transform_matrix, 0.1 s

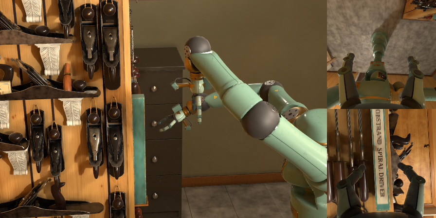R 405 -528 168, 87 1 -50, -1 100 0, 52, tips 0 -32 96, 0 31 97. L 357 -25 417, 0 0 -100, 0 -100 0, 83, tips 0 50 96, 0 -49 97. Camera 569 1282 949, -9 -93 -36, -100 10 0
right matrix: -0.498 -0.012 0.867 0.405 -0.005 1.000 0.011 -0.528 -0.867 0.001 -0.498 0.168; gripper: 0.052; thumb: 0.000 -0.032 0.096; index: 0.000 0.031 0.097
left matrix: 1.000 -0.001 -0.002 0.357 -0.001 -1.000 0.001 -0.025 -0.002 -0.001 -1.000 0.417; gripper: 0.083; thumb: 0.000 0.050 0.096; index: 0.000 -0.049 0.097

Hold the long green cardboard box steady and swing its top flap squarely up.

right matrix: -0.499 -0.012 0.866 0.413 -0.004 1.000 0.012 -0.529 -0.866 0.002 -0.499 0.161; gripper: 0.053
left matrix: 1.000 -0.001 -0.001 0.357 -0.001 -1.000 0.000 -0.026 -0.001 0.000 -1.000 0.417
